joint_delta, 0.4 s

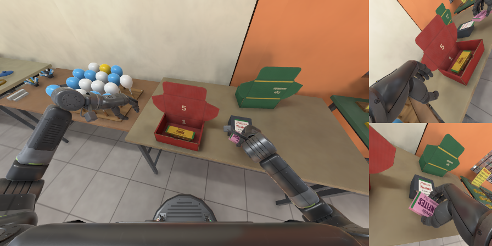R joints 8 39 -24 137 -4 -100 71, 385 -272 127, 21 -1 -98, 80 -58 18, 52, tips 16 12 125, 21 79 126, 4 79 125, -13 79 122, -28 75 109. L joints 27 49 -12 110 77 -71 -20, 470 248 212, 16 -18 -97, -66 72 -24, 42, tips 15 -18 125, 21 -75 125, 4 -75 125, -12 -76 122, -28 -78 109. Torso joints 324. Base. Head 0 50. Camera 77 0 632, 63 0 -78, 0 -100 0

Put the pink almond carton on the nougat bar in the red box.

R636368367417466440446485t500509500i500495500m500497499r500499500l500500500 L500500500500501500500501t500500500i500500500m500500500r500500500l500500500 B500500500 E500499
